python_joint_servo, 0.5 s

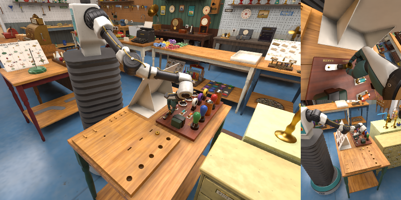R joints 16 50 50 83 -94 -114, 310 -543 31, 0 0 -100, 15 99 0, 10, tips 14 30 124, 16 63 125, 7 45 70, -10 42 62, -22 41 56. Torso joints 445. Base. Camera -219 -1184 597, 43 74 -51, 87 -50 1
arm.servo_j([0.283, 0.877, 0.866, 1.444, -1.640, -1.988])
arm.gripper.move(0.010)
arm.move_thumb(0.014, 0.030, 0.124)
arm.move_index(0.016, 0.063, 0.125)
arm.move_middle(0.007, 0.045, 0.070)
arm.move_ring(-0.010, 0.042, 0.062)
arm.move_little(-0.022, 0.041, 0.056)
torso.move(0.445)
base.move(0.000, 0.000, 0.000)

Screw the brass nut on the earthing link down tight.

arm.servo_j([0.282, 0.877, 0.867, 1.445, -1.639, -1.987])
arm.gripper.move(0.015)
arm.move_thumb(0.009, 0.026, 0.123)
arm.move_index(0.021, 0.067, 0.124)
arm.move_little(-0.021, 0.041, 0.055)
